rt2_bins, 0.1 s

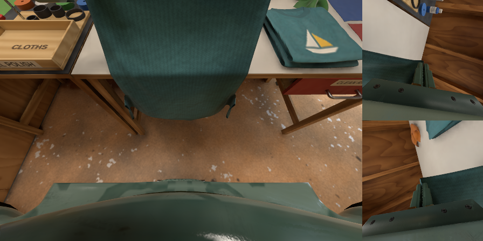R 638 -221 1055, 91 1 -42, -42 0 -91, 3. L 634 245 1049, 91 -1 -41, 41 1 91, 3. Base. Head 0 66. Camera 209 0 1173, 41 0 -91, 0 -100 0

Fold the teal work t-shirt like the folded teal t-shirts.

0 134 128 119 128 128 128 251 133 128 119 128 128 128 248 128 128 128 128 128
